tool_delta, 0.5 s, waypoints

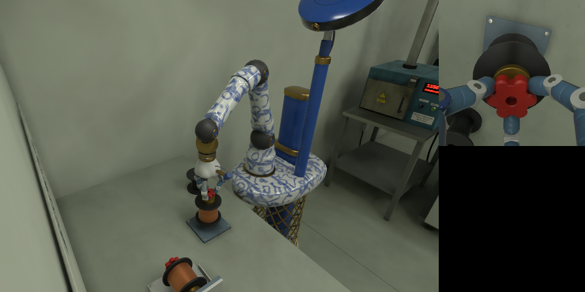R -30 627 760, 1 100 1, -94 2 -33, 37, tips 0 -27 147, 24 13 146, -23 13 147. Base. Camera 796, 1 49 87, 100 -2 0

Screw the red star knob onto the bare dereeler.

R500500499500500521485t500503498i496499498m502497499 B500500500
